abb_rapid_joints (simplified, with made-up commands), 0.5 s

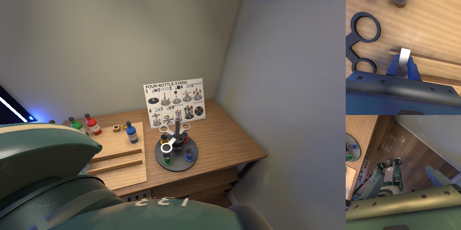R joints -6 126 38 117 -45 96 -136, 310 -278 460, 0 0 -100, 0 -100 0, 110. L joints 70 124 -118 115 -109 36 -136, 137 566 61, 15 11 -98, 70 -72 3, 21. Torso joints 439. Base. Head 30 40. Camera 103 42 597, 66 38 -64, 50 -87 0
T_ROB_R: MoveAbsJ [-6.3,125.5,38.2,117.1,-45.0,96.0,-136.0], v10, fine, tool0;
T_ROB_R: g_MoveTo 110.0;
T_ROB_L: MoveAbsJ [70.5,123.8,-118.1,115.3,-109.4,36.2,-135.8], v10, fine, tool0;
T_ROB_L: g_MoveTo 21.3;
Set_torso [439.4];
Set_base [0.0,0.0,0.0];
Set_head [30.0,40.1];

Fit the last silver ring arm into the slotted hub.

T_ROB_R: MoveAbsJ [-6.3,125.6,38.2,117.0,-44.9,96.1,-136.0], v10, fine, tool0;
T_ROB_L: MoveAbsJ [68.3,128.1,-107.1,122.6,-105.6,45.3,-134.6], v150, fine, tool0;
T_ROB_L: g_MoveTo 15.3;
Set_base [-0.1,0.0,0.0];
Set_head [29.9,40.0];
